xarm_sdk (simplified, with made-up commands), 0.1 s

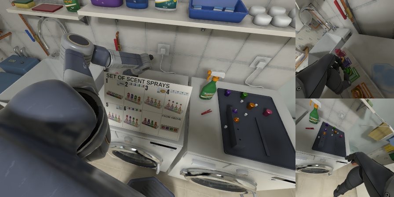R 344 -342 255, 0 0 -100, 100 0 0, 96, tips 15 -12 123, 21 106 124, 4 106 125, -13 107 122, -28 104 102. L 496 510 81, 0 0 -100, 7 -100 0, 6, tips 21 -32 106, 18 -60 108, 7 -44 63, -10 -42 56, -22 -41 51. Base. Head 39 52. Camera 90 47 675, 48 39 -79, 63 -78 0
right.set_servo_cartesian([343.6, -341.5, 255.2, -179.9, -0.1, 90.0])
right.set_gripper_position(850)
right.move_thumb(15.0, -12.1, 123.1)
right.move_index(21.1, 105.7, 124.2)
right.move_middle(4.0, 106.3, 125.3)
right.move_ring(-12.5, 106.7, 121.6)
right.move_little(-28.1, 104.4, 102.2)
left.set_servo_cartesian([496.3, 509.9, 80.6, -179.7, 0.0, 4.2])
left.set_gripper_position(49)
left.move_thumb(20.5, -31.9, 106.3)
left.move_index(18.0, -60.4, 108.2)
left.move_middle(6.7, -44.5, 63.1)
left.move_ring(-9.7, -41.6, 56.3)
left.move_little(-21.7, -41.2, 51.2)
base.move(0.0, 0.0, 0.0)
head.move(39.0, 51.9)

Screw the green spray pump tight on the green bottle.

right.set_servo_cartesian([343.9, -341.4, 255.2, -179.9, -0.1, 90.0])
right.move_thumb(14.9, -12.0, 123.1)
left.set_servo_cartesian([498.3, 509.4, 79.9, -180.0, -0.1, -2.1])
left.set_gripper_position(0)
left.move_thumb(19.3, -50.3, 95.9)
left.move_index(22.0, -41.5, 95.7)
left.move_middle(6.7, -44.5, 63.0)
left.move_ring(-10.3, -42.6, 55.6)
left.move_little(-21.6, -41.7, 51.2)
base.move(0.1, 0.0, 0.0)
